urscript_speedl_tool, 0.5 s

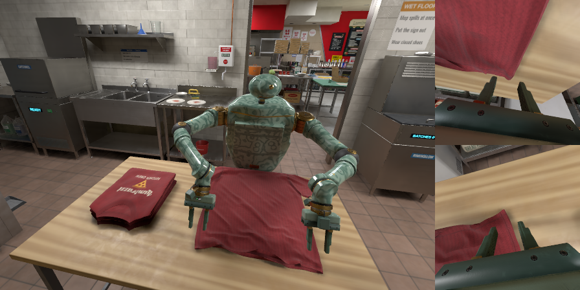R -65 603 540, -8 88 -46, -98 1 19, 44. L 356 605 455, -8 89 -46, 98 -2 -19, 45. Base. Camera 1467, 1 43 90, 100 -2 0

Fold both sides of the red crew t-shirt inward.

speedl(in_tool([-0.003, -0.008, 0.072, 0.01, 0.05, 0.00]), a=5) # right
rq_move(153) # right
speedl(in_tool([0.011, 0.000, 0.065, 0.00, -0.05, 0.00]), a=5) # left
rq_move(150) # left
set_base([0.000, 0.000, 0.000])
